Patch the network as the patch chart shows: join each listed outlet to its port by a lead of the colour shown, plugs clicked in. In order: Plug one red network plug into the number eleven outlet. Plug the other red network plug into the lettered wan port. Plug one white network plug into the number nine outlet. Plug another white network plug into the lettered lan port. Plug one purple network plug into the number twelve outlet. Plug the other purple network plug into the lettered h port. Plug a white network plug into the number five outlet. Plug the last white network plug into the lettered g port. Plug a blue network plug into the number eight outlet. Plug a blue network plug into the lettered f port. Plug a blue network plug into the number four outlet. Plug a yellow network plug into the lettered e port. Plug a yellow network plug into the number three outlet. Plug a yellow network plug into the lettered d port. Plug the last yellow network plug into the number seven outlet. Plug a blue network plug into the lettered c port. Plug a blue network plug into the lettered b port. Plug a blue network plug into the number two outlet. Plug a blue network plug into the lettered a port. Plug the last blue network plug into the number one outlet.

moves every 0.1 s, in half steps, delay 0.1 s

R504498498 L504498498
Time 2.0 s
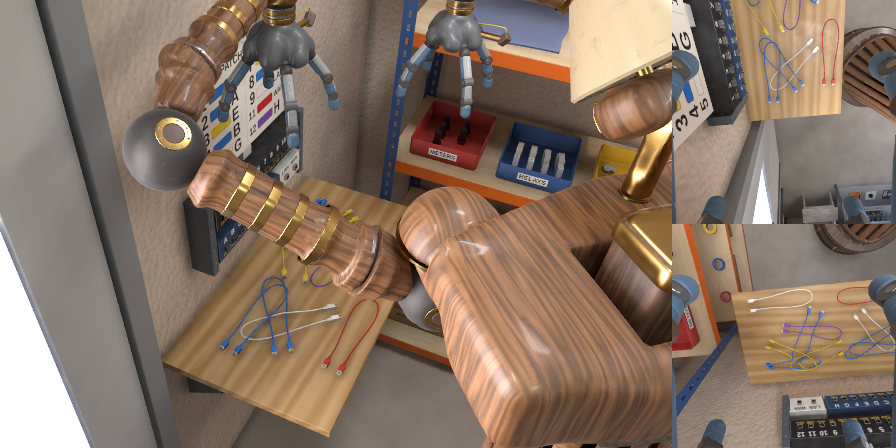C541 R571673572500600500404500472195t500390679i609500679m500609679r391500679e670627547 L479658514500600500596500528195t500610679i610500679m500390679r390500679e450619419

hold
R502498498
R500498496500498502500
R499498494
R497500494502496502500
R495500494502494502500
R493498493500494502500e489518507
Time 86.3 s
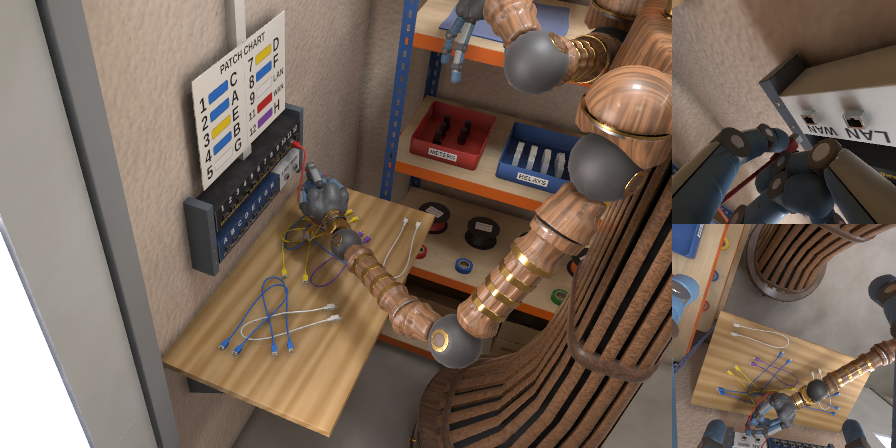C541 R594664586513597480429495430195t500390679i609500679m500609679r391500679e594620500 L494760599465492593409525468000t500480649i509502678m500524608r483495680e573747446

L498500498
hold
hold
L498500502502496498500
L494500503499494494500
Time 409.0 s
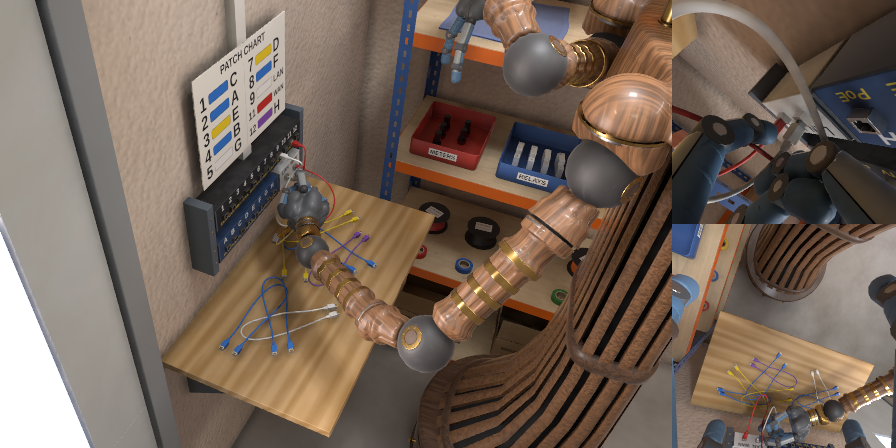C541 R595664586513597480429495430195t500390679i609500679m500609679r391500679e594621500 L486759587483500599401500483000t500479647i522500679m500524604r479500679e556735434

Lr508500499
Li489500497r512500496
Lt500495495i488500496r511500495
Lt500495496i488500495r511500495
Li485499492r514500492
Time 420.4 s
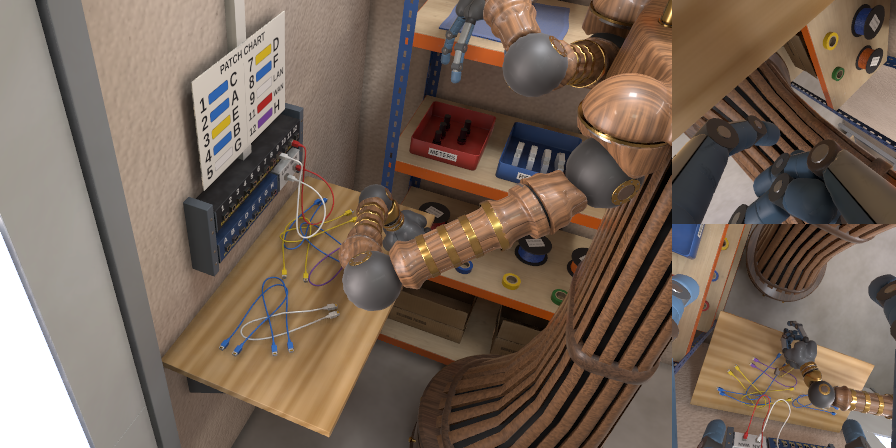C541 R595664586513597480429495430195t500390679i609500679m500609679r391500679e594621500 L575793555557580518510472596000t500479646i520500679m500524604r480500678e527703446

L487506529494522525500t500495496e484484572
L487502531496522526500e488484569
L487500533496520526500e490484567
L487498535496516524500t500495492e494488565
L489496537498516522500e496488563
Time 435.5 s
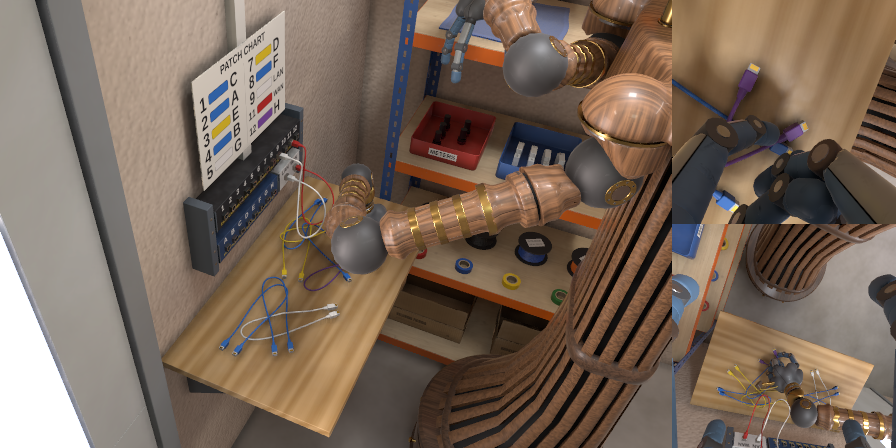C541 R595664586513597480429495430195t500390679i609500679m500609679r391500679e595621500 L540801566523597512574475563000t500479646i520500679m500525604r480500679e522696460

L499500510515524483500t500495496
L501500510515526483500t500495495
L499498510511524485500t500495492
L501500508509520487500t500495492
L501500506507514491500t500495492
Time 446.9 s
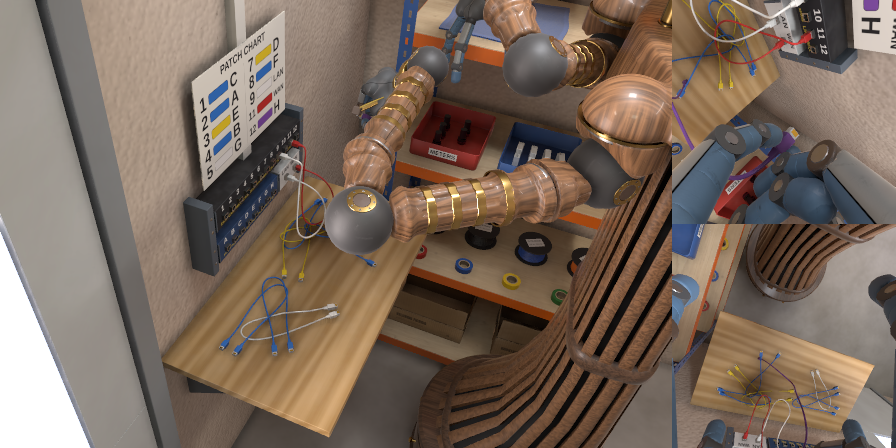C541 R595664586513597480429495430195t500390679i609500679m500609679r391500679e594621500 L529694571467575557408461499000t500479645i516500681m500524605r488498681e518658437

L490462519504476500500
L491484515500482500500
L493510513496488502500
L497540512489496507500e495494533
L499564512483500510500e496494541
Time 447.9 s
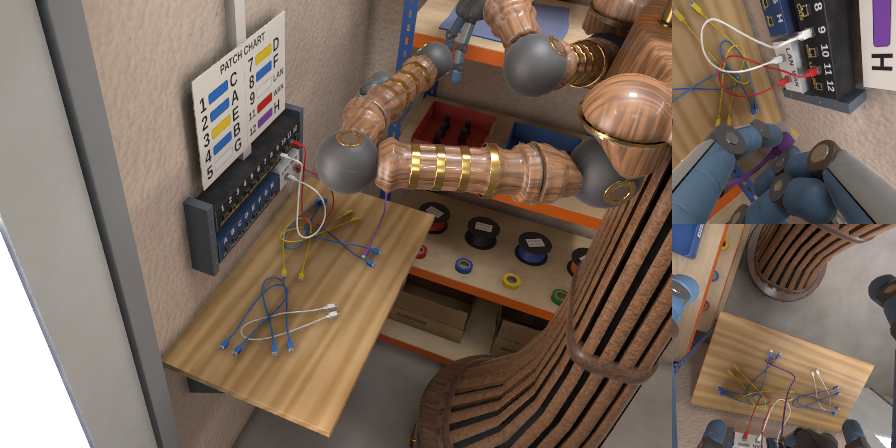C541 R595664586513597480429495430195t500390679i609500679m500609679r391500679e594621500 L522707581447579532415449485000t500479645i516500681m500524605r488498681e513651467

L473560557471500513500
L462554552473500512500
L454550546479500510500
L447544537485500507500
L443534531488500505500
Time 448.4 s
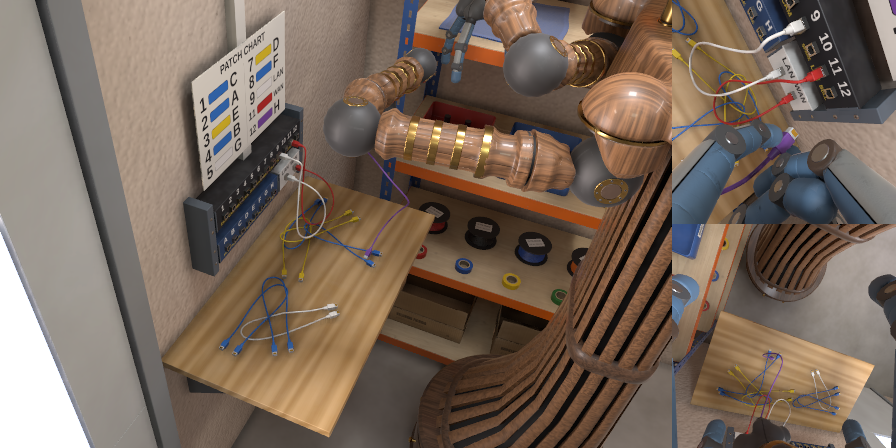C541 R595664586513597480429495430195t500390679i609500679m500609679r391500679e595622500 L514723594439578513421439499000t500479645i516500681m500525604r488498681e516652493

L444524525
L450516523500500502500
L459510518
L469504513e500498500
L479500510e500496500
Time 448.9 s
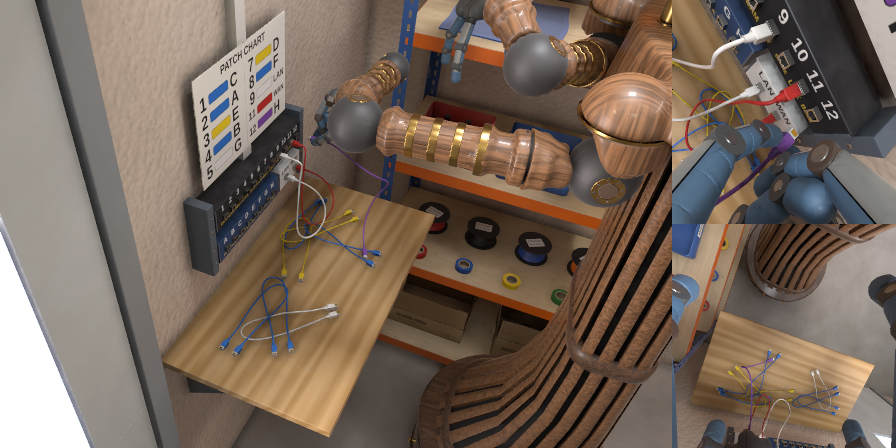C541 R595664586513597480429495430195t500390679i609500679m500609679r391500679e595621500 L498731602436577506423436503000t500479645i516500681m500524605r488498681e518655499

L489498507
L496498504
hold
hold
hold
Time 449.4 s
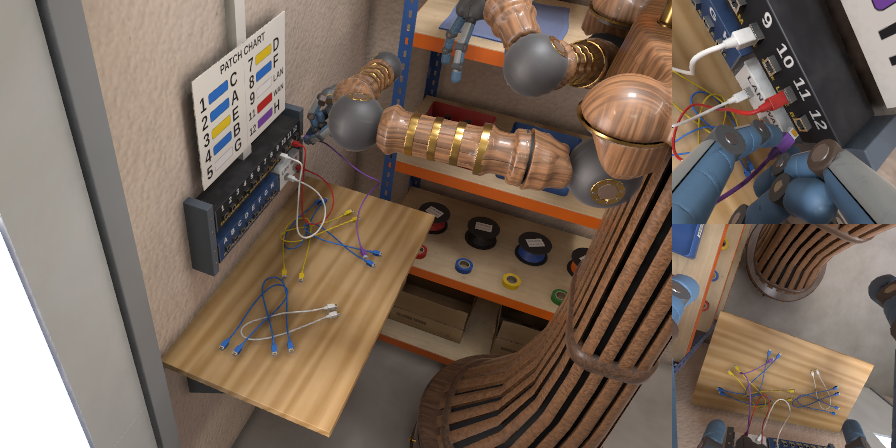C541 R595664586513597479429495430195t500390679i609500679m500609679r391500679e595622500 L493732604437577507423436503000t500479645i516500681m500525604r488498681e518654500

hold
hold
hold
L500498500502500498500
L498498500505500493500
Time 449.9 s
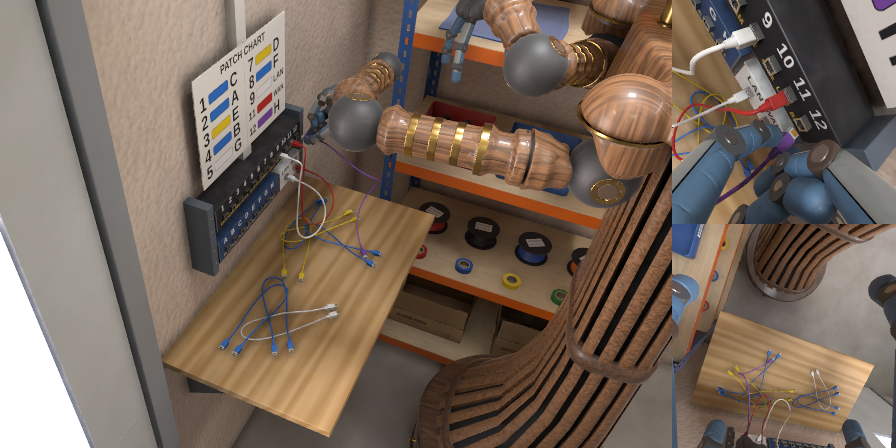C541 R595664586513597479429495430195t500390679i609500679m500609679r391500679e595622500 L493732604436577507423436503000t500479645i516500681m500524605r488498681e518654500

L494498499507498491500
L492498499509498491500
L494498501
L498498502504500498500
hold
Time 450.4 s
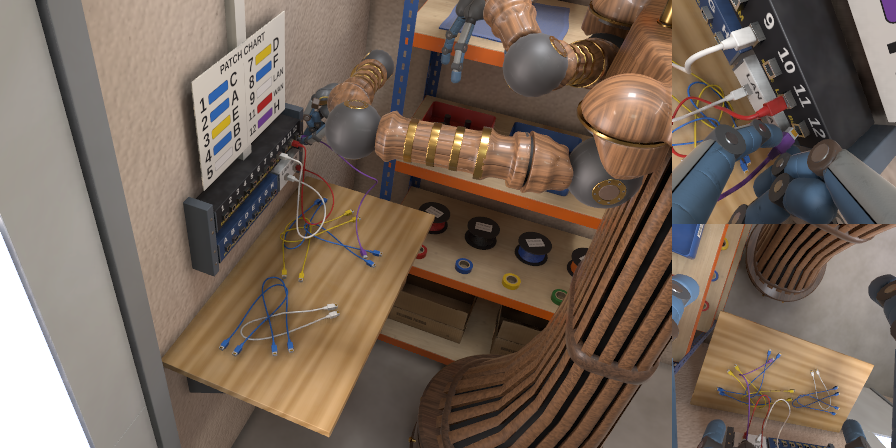C541 R595664586513597479429495430195t500390679i609500679m500609679r391500679e595622500 L492732604441580511419441499000t500479645i516500681m500525604r488498681e517656495

hold
hold
hold
hold
hold
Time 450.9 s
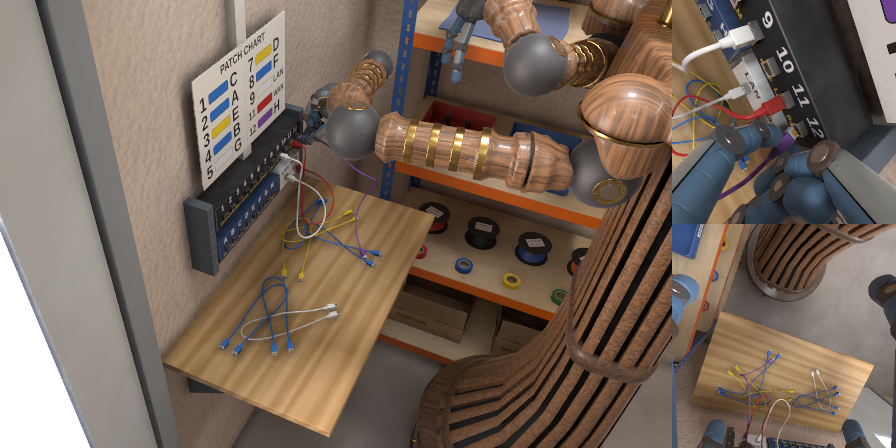C541 R595664586513597479429495430195t500390679i609500679m500609679r391500679e595622500 L491732604442580512419442498000t500479645i516500681m500524605r488498681e517656495

L502498502
L500498502500498500500
L500498502
L500500502
L502498504
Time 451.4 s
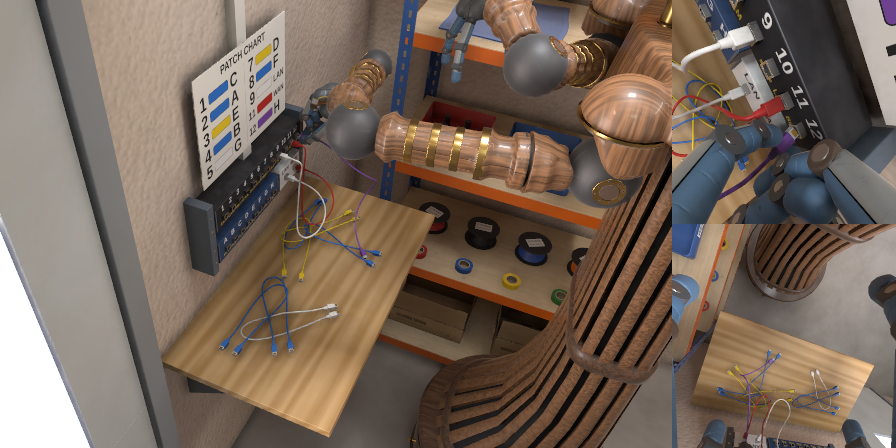C541 R595664586513597479429495430195t500390679i609500679m500609679r391500679e595622500 L491732604442581511419442497000t500479645i516500681m500525604r488498681e517656495

L502498504
L505498506
L505498506500502500500
L502498504500506500500
L498498500500510500500
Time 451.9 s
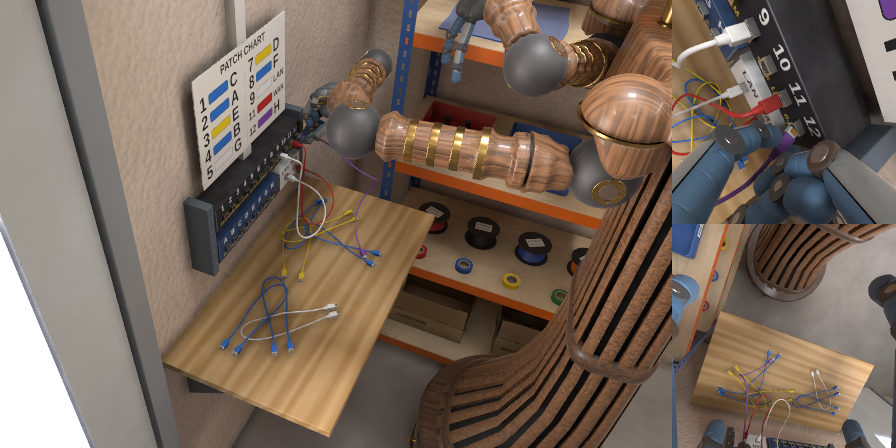C541 R595664586513597479429495430195t500390679i609500679m500609679r391500679e595622500 L491732605442581511419442498000t500479645i516500681m500524605r488498681e517656496

L496498496500516500500
L493500493500522500500
L491500493500524500500
L491500493500522500500
L494500497500514500500
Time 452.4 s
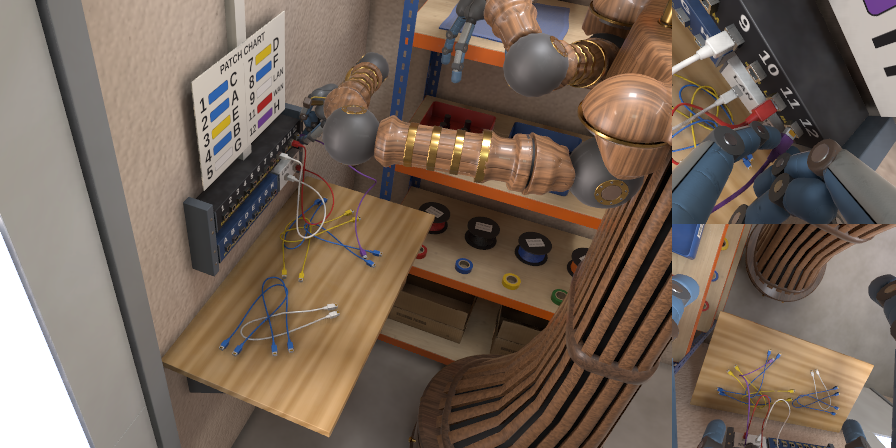C541 R595664586513597479429495430195t500390679i609500679m500609679r391500679e595622500 L490731604445581520419442511000t500479645i516498681m500525604r488496681e515655489

hold
hold
hold
hold
hold
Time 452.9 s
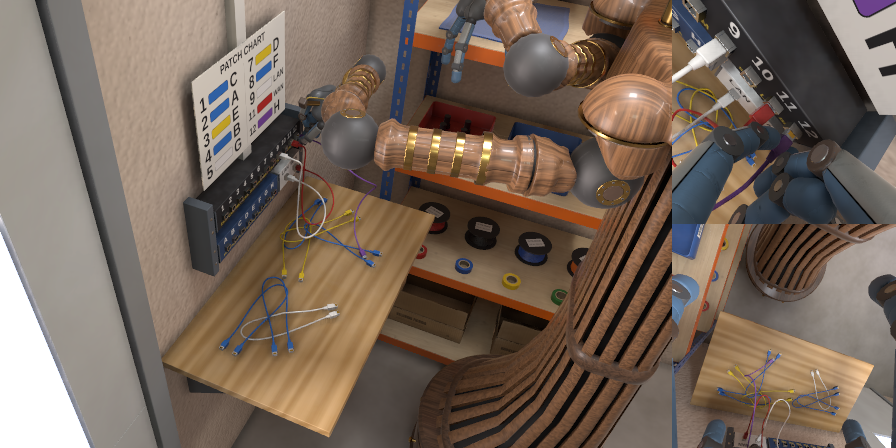C541 R595664586513597479429495430195t500390679i609500679m500609679r391500679e595622500 L490731604446581523420442516000t500479645i516497681m500524605r488495681e515655486

hold
L494500503
L492500503
L488498503t500495495
L486498503
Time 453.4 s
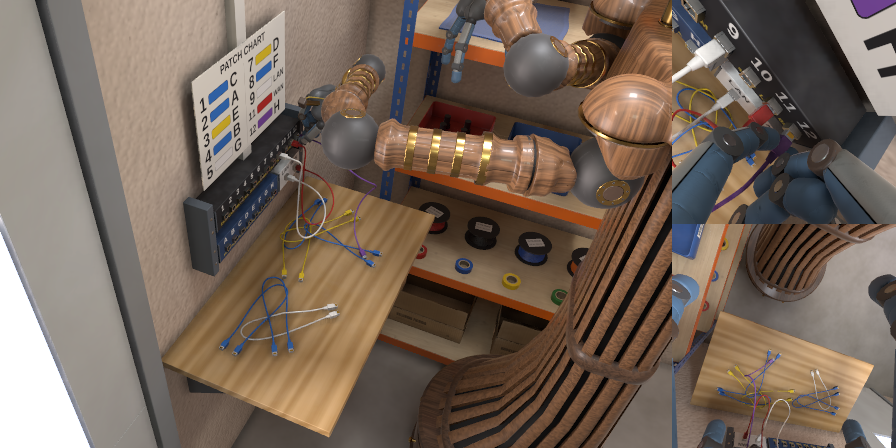C541 R595664586513597480429495430195t500390679i609500679m500609679r391500679e595622500 L489731604446581523420442516000t500479645i516496680m500525604r488495681e515655486

L490500503t500495495
L494502501t500495496i486507493r514505492
L498504498t500495495
L502504498t500495492
L502504498
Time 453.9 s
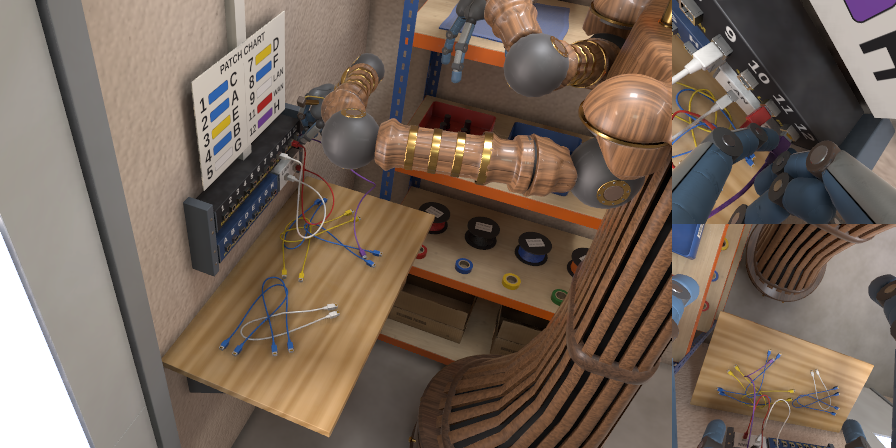C541 R595664586513597479429495430195t500390679i609500679m500609679r391500679e594622500 L489731604446581523420442516000t500479648i515496680m500524605r488494680e515655486

hold
hold
hold
Lt500495495i508503501r495500501
Li508505501r492500501
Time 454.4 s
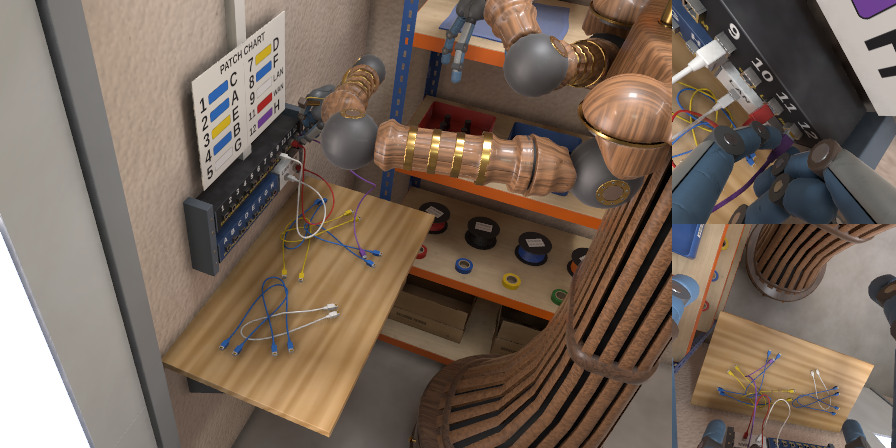C541 R595664586513597479429495430195t500390679i609500679m500609679r391500679e595622500 L489731604446581524420442516000t500479646i515498680m500525604r488496681e515655486

Lt500495496i508506501
Lt500495496i508508500r494500501
Lt500495495i508509500r501500500
Lt500495491i508509501r504500499
Lt500495492i507503504r505500499
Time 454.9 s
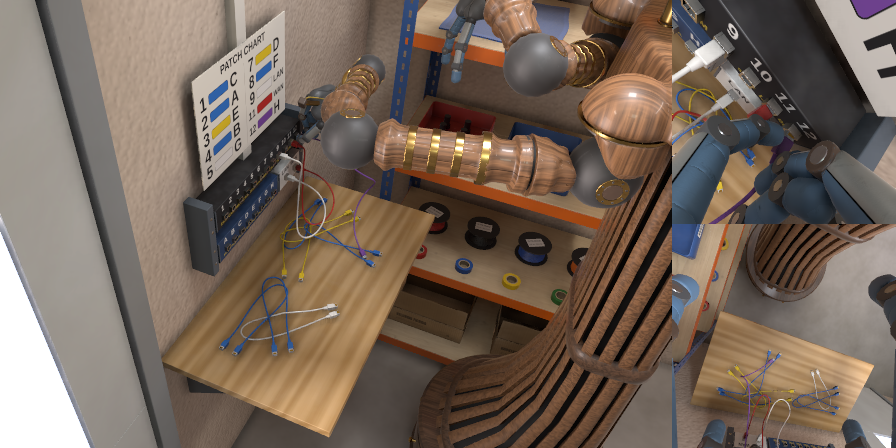C541 R595664586513597479429495430195t500390679i609500679m500609679r391500679e595622500 L489731604446581523420442516000t500479648i518504677m500524605r480496682e515655486

Lt500495492i501495503
Li496488501r504500500
Lt500495494i493488500r505500499
Lt500495495i493488500r506500499
Lt500495495i497490500r506501498
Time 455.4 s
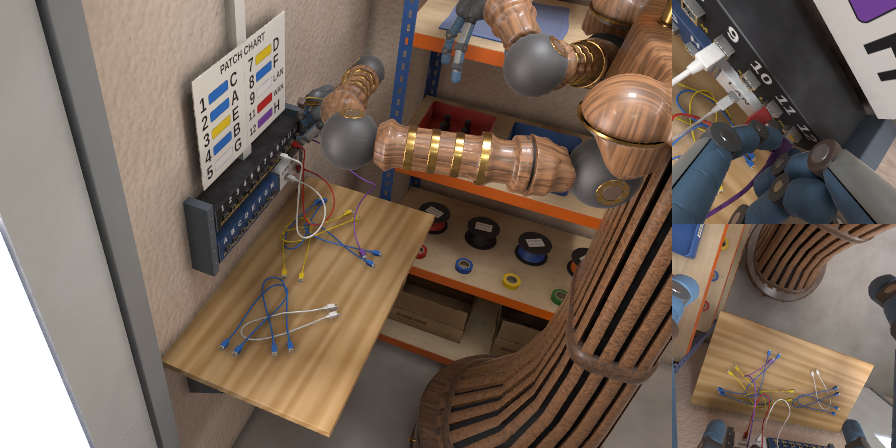C541 R595664586513597479429495430195t500390679i609500679m500609679r391500679e595622500 L489731604446581523420442516000t500479646i515499678m500525604r485496682e515655486

Lt500495495i500494500r507502496
Lt500495496i504502500r505503497
Lt500495495i508510501r502504498
Lt500495492i508512501r501504498
Lt500495492i508512500r500503498
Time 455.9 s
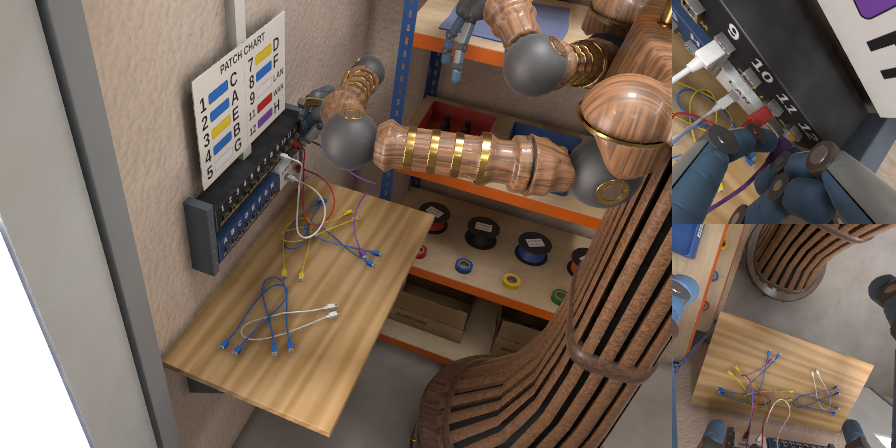C541 R595664586513597479429495430195t500390679i609500679m500609679r391500679e595622500 L489732604446581523420442516000t500479648i517495679m500524605r486498681e515655486

Lt500495492i507512500r500500498
Li507512501r500497499
Li506509504r500496501
Lt500495495i499501502r502496501
Li493492500r506496499
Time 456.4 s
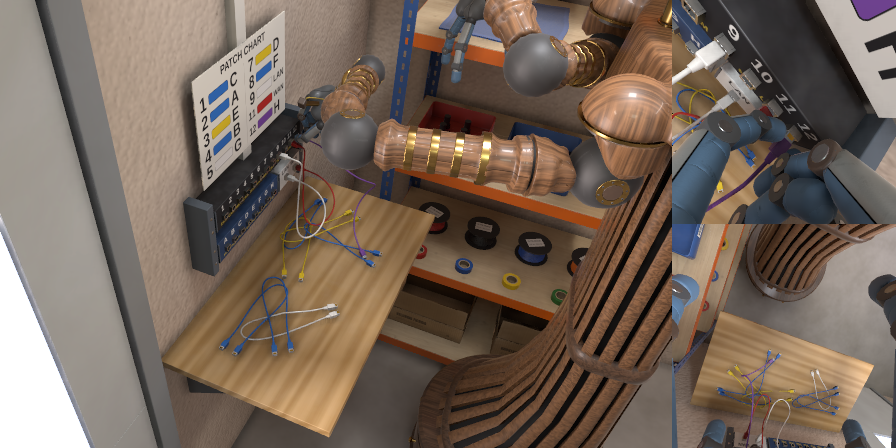C541 R595664586513597479429495430195t500390679i609500679m500609679r391500679e595622500 L489731604446581523420442516000t500479646i519509678m500525604r485496680e515655486

Lt500495496i492488500r507498499
Li493488499r506500499
Li497488500r504503500
Lt500495491i501488499r503507498
Lt500495492i504489499r498511499
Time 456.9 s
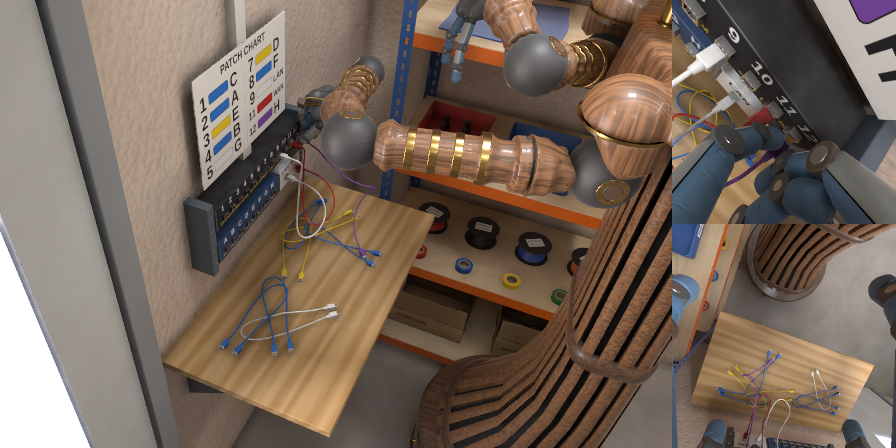C541 R595664586513597479429495430195t500390679i609500679m500609679r391500679e595622500 L489731604446581523420442516000t500479648i514498679m500524605r486493682e515655486

Lt500495492i508494500r492512501
Li508504501r492510501
Lt500495494i507512501r497501500
Li506512502r503493498
Lt500495495i504512503r506491498
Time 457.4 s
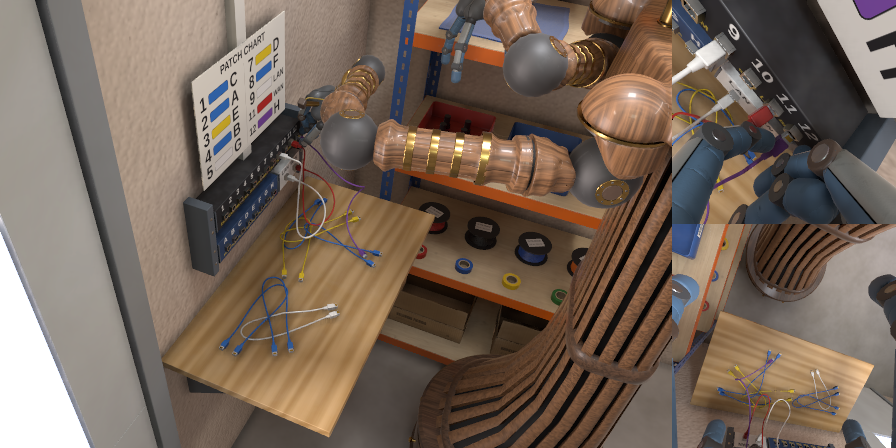C541 R595664586513597479429495430195t500390679i609500679m500609679r391500679e595622500 L489732604446581523420442516000t500479646i519494677m500525604r480505682e515655486

Lt500495496i499512502
Li495512500
Li493512499
Lt500495491i497511500
Lt500495492i501503502
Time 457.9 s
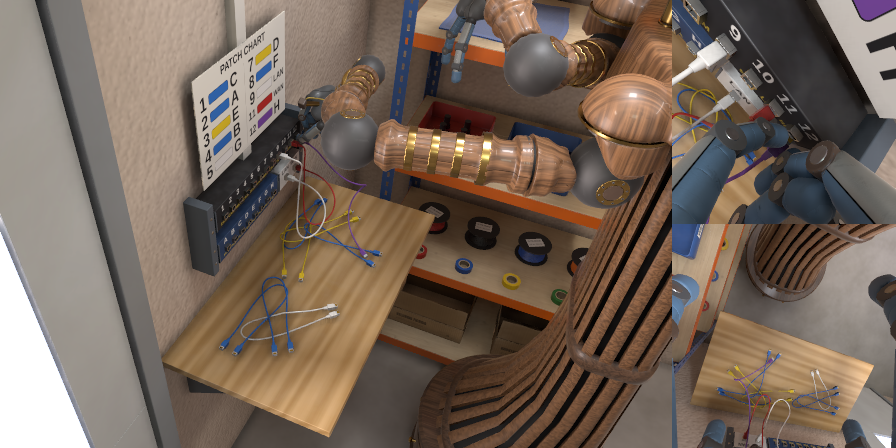C541 R595664586513597479429495430195t500390679i609500679m500609679r391500679e595622500 L489732604446581523420442516000t500479648i513507678m500524605r485497680e515655486

Lt500495492i504495501r501499500
Li504491501r501499501
Lt500495494i507488501r502499501
Lt500495495i508488501
Lt500495495i508488500r502500499
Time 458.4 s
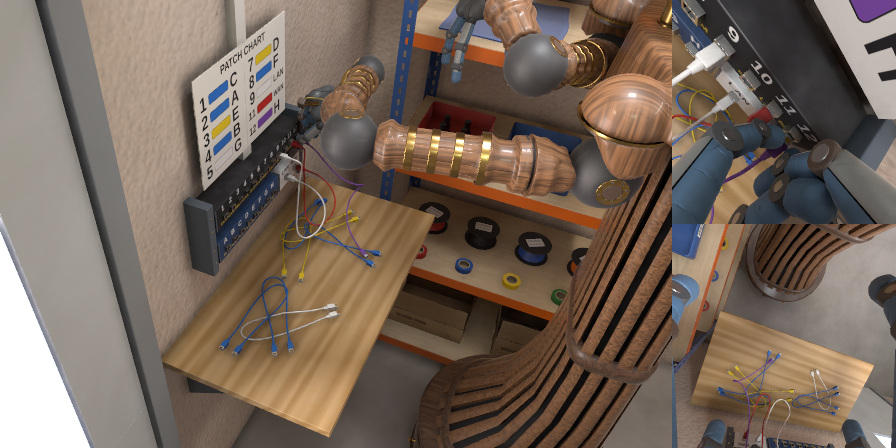C541 R595664586513597479429495430195t500390679i609500679m500609679r391500679e595622500 L489731604446581523420442516000t500479646i515500678m500525604r485496682e515655486

Lt500495495i509490501r501501498
Lt500495496i509497504r497502500
L500496500t500495495i504508504r495502500
L500492500t500495492i496512501r497501500
L502492500498504502500t500495492i492512500r500499500
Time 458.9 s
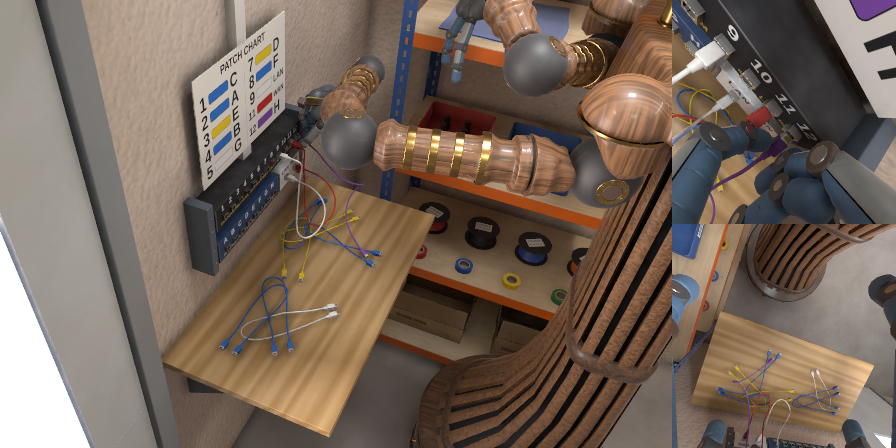C541 R595664586513597479429495430195t500390679i609500679m500609679r391500679e595622500 L489731604446581523420442516000t500479648i521491679m500524605r483498681e515655486

L504494498496508502500t500495492i492512499r502499500
L510504497492512501500i495512499
L518510494488514503500i501502500r501501499
L518510494490514503500i504496501r499502499
L514508497492510503500t500495495r499502499
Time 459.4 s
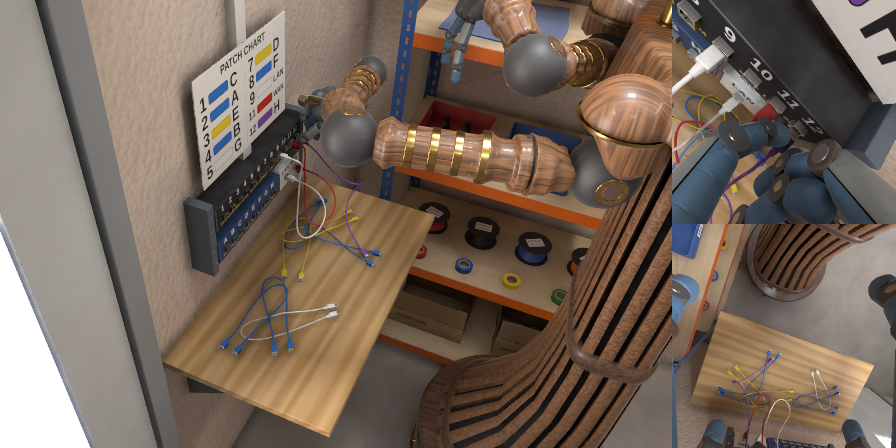C541 R594664586513597479429495430195t500390679i609500679m500609679r391500679e595622500 L491732603447581523423442528000t500479646i513506678m500525604r485497680e515653486

L508504499496506500500t500495495i503496500
Lt500495496i503497500
Lt500495495i503497500
Lt500495492i504497501
Li504497502
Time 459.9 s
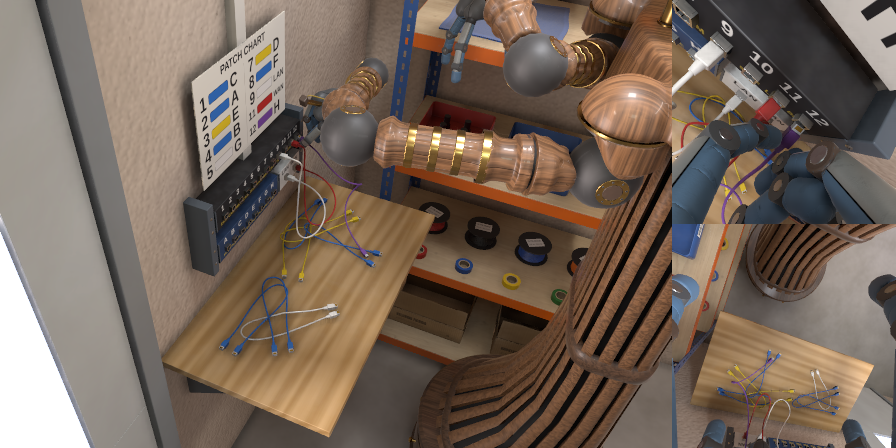C541 R595664586513597479429495430195t500390679i609500679m500609679r391500679e595622500 L492733602447582523425443532000t500479648i517499678m500524605r484499680e515653486

Lt500495492i505499503
Li505500503
Li504503503
Lt500495495i503504503
Li501506501
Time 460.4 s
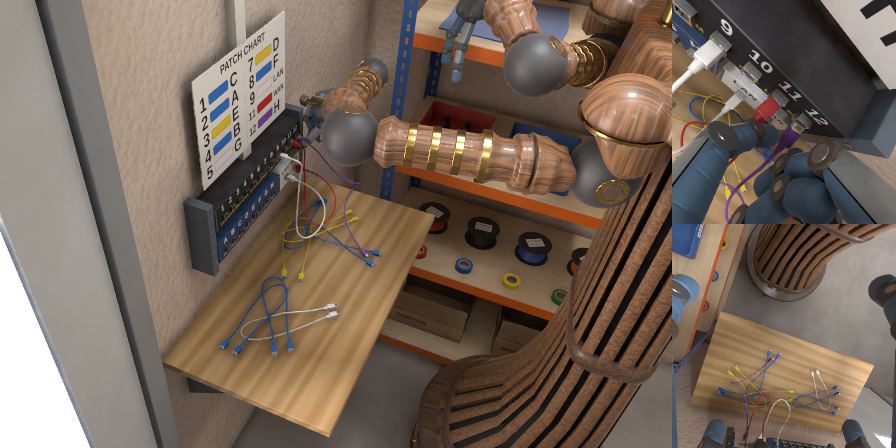C541 R595664586513597479429495430195t500390679i609500679m500609679r391500679e595622500 L492733602447582523425443532000t500479646i518498680m500525604r484499680e515653486

Lt500495496i500507500
L502500500t500495496i499506498
L504502500t500495495i501502498
L506506499498500500500t500495492i503497499
L506508499i503491499
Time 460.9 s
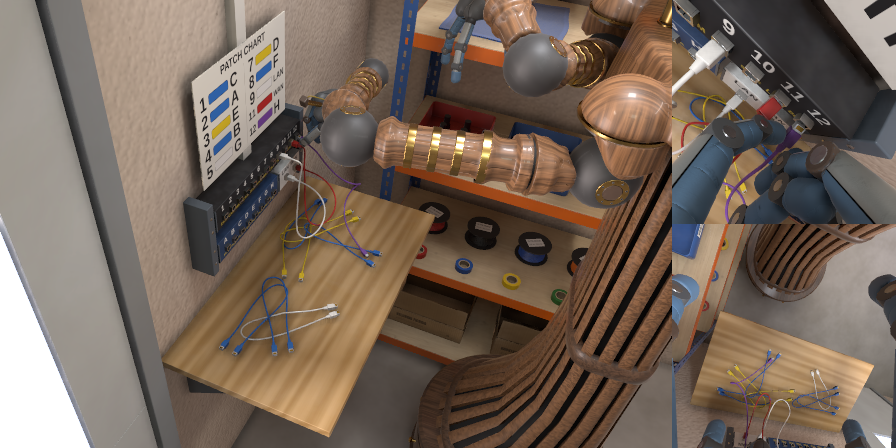C541 R594664586513597479429495430195t500390679i609500679m500609679r391500679e595622500 L492734602447582523425443532000t500479648i517506678m500524605r484499680e515653486

L506508499498498500500t500495492i504488501
Li504488502
Li502494503
L504500500t500495495i500501502
Li499504501
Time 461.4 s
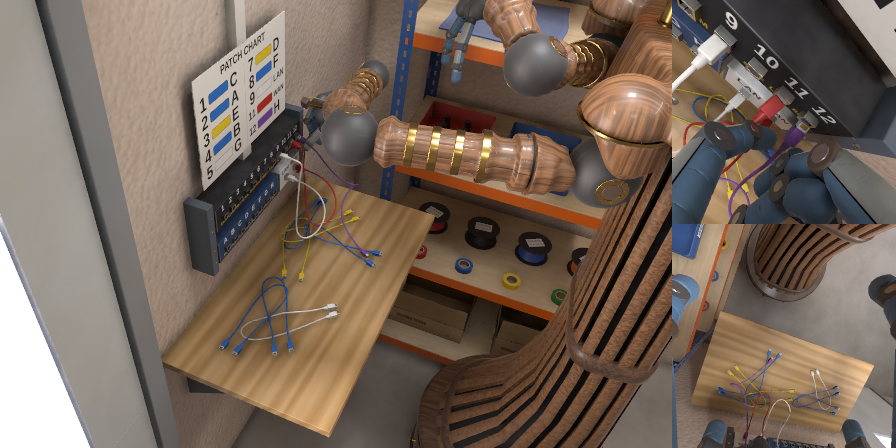C541 R595664586513597479429495430195t500390679i609500679m500609679r391500679e595622500 L493735602447582521424443532000t500479646i518495679m500525604r484499680e515654487

Lt500495496i499504500
Lr500501499
Lr499501499
Lt500495492i489502497r512501495
Li489502496r511500496
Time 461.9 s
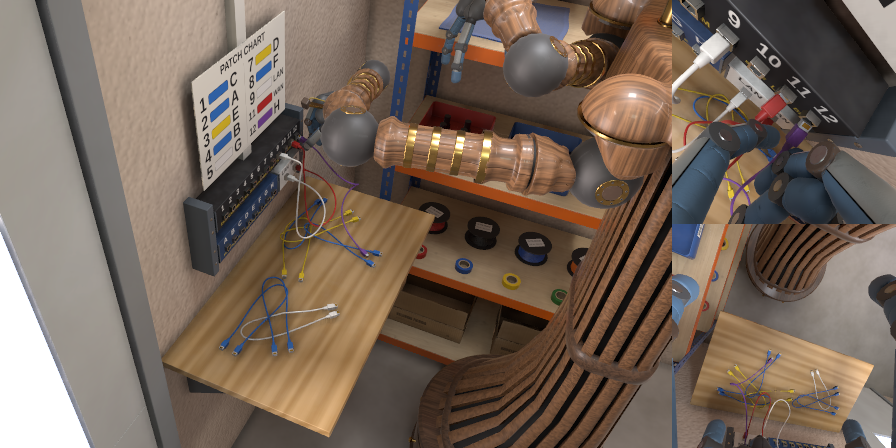C541 R595664586513597480429495430195t500390679i609500679m500609679r391500679e595622500 L493735602447582521424443532000t500479648i517498679m500524605r484500679e515654487

Lt500495492i489501496
Li487501493r511502495
Li486501493r512503495
Lt500495494i486503491r513504493
Lt500495495i485504491r515504491
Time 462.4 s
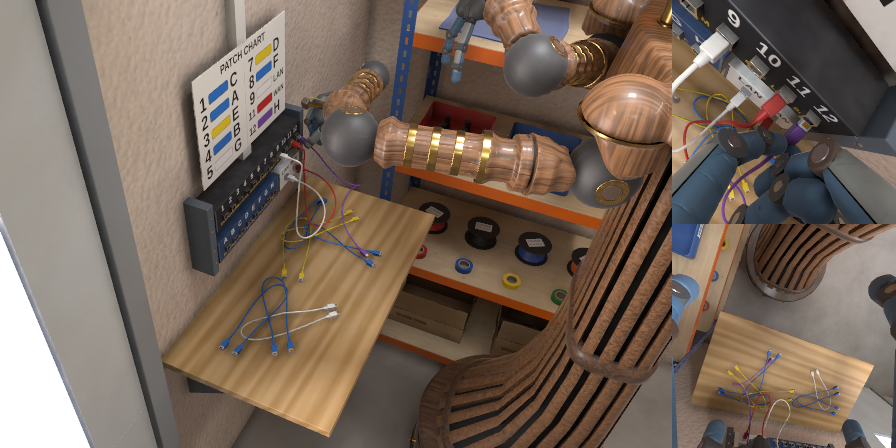C541 R595664586513597479429495430195t500390679i609500679m500609679r391500679e595622500 L493735602447582521424443532000t500479646i506499676m500525604r493499677e515654487

Lt500495496i490502494r512503492
Lt500495496i495501497r507501495
Li496500498r505500497
Lt500495492i497501498r505500497
hold
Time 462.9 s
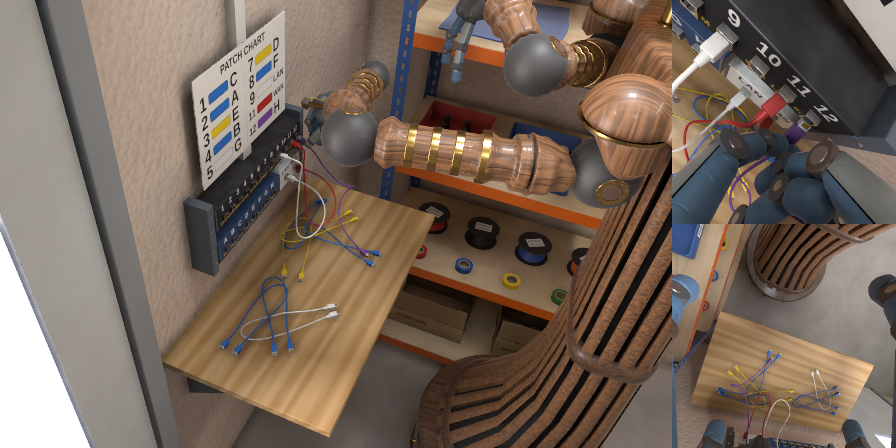C541 R595664586513597479429495430195t500390679i609500679m500609679r391500679e595622500 L493735602447582521424443532000t500479648i507499676m500524605r492499677e515654487

Lt500495492
Lt500495493
Lt500495494
hold
Lt500495495i509501502r492501501
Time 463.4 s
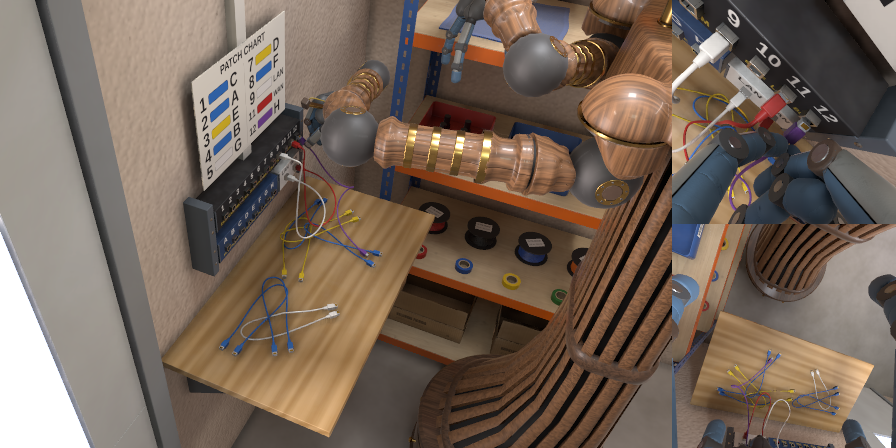C541 R595664586513597479429495430195t500390679i609500679m500609679r391500679e595622500 L493735602447582521424443532000t500479646i507499676m500524604r492499677e515654487

Lt500495495
Lt500495496i509501503r492501502
Lt500495495i511503504
Lt500495492i506502502
Li502501501
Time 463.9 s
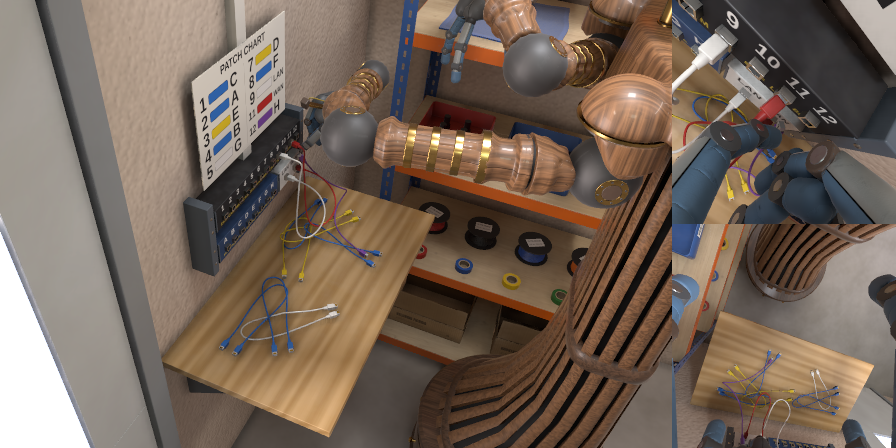C541 R594664586513597479429495430195t500390679i609500679m500609679r391500679e595622500 L493735602447582521424443532000t500479648i517500679m500524605r484500679e515654487

Lt500495492
hold
Li500499500
Lt500495495
hold
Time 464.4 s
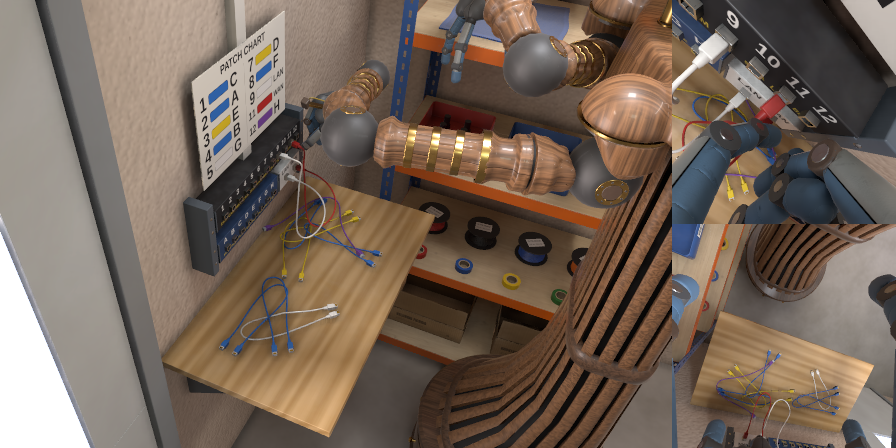C541 R595664586513597479429495430195t500390679i609500679m500609679r391500679e595622500 L493735602447582521424443532000t500479646i517500679m500525604r483500679e515654487

Lt500495495
Lt500495496
Lt500495495
Lt500495492r497500500
Lt500495492
Lt500495492
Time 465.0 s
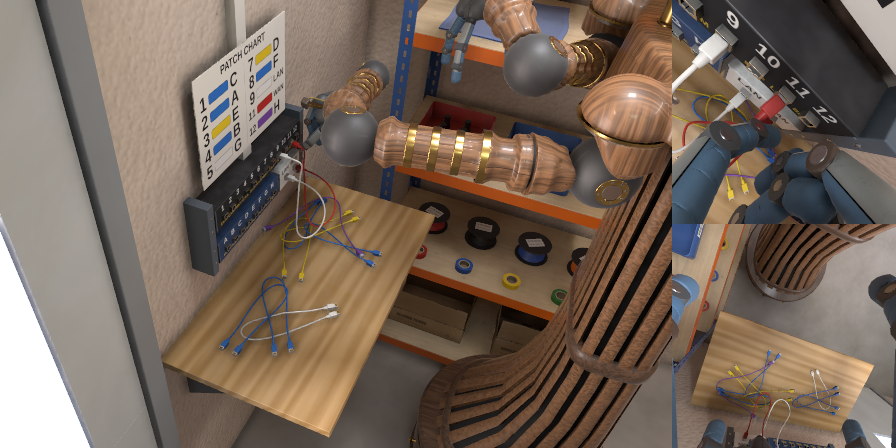C541 R595664586513597479429495430195t500390679i609500679m500609679r391500679e595622500 L493735602447582521424443532000t500479648i517500679m500524605r483500679e515654487

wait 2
Lt500495495
hold
Lt500495495
Lt500495496
Lt500495495
Lt500495492
Lt500495492
Lt500495492
hold
